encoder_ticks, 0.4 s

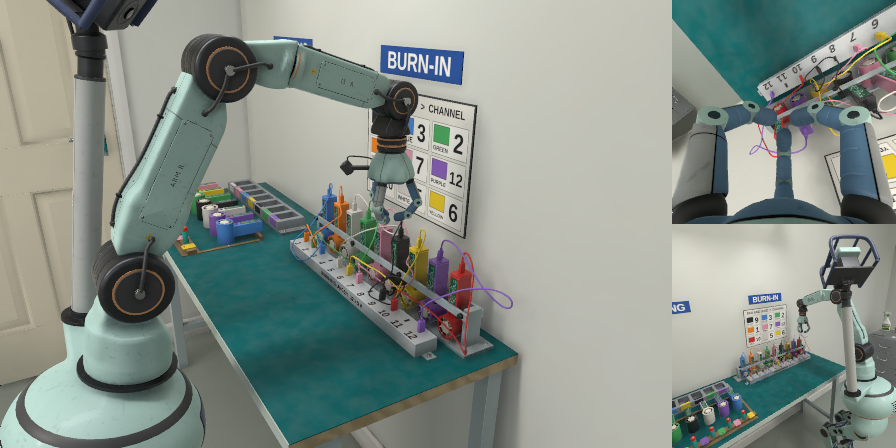R joints 0 12 86 -1 72 -30, 477 -6 277, -1 -2 -100, 87 50 -2, 17, tips 0 -17 132, 14 8 131, -14 8 131. Torso joints 208. Base. Camera -126 -873 683, 45 82 -37, 88 -48 -1
2050,2187,3030,2037,2866,1709,17,0,-17,132,14,8,131,-14,8,131,208,0,0,2048

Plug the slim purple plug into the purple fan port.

2054,2395,2753,2021,2928,1708,20,0,-19,133,16,9,132,-16,9,132,208,0,0,2048
